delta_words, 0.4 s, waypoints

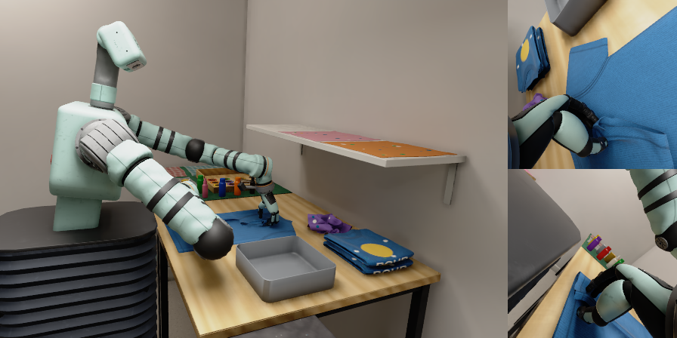R -252 439 1085, -12 96 27, -24 -29 93, 26, tips 13 20 104, 18 58 105, 3 58 105. L 57 436 1137, -21 85 48, -73 -47 50, 25, tips 12 -20 104, 18 -58 105, 4 -58 105. Base. Camera 1242, 1 22 98, 100 -4 0

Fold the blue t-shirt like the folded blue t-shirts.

R right 20 up 8 near 42 tipnear 12 cw 5 tipright 4 open 1t500500500i500501500m500500500 L right 5 up 5 near 50 tipnear 23 ccw 5 tipright 11 close 1t500500500i500499500m500500500 B500500500
